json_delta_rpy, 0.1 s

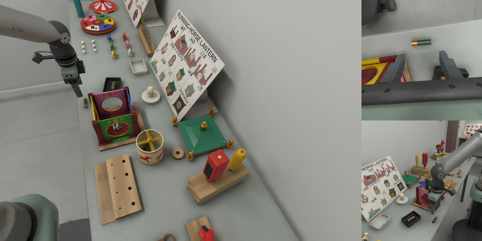R 494 -232 98, 0 0 -100, 100 -6 0, 61. Base. Camera -187 -355 684, 55 -27 -79, -35 -93 8

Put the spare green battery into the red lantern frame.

{"arm": {"position": {"x": 0.0, "y": 0.0, "z": -5.0}}}
